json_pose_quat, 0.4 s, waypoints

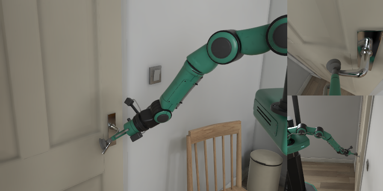R 321 688 908, 5 83 -56, 96 -19 -21, 40. Camera -611 417 1377, 96 11 -27, 12 -99 1
{"arm": {"position": [0.321, 0.688, 0.908], "rotation": [0.362, -0.713, -0.521, -0.297], "gripper": 0.040}}

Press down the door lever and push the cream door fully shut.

{"arm": {"position": [0.346, 0.708, 0.900], "rotation": [0.359, -0.721, -0.511, -0.302]}}
